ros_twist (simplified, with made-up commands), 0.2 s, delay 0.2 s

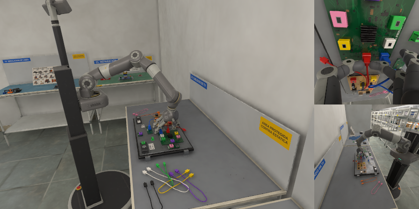R 478 -381 69, -2 30 -95, -95 30 11, 9, tips 0 -17 157, 30 94 176, 0 16 160, -30 98 175. Base. Camera -148 -1444 739, 43 83 -36, 87 -48 -6

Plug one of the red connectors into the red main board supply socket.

twist: {linear: {x: -0.005, y: -0.006, z: 0.043}, angular: {x: 0.00, y: 0.00, z: 0.00}}
gripper: {position: 0.000}
thumb: {thumb_x: 0.000, thumb_y: 0.000, thumb_z: 0.000}
index: {index_x: 0.000, index_y: 0.000, index_z: 0.000}
middle: {middle_x: 0.000, middle_y: 0.000, middle_z: 0.000}
ring: {ring_x: 0.000, ring_y: 0.000, ring_z: 0.000}
cmd_vel: {linear: {x: 0.000, y: 0.000}, angular: {z: 0.00}}
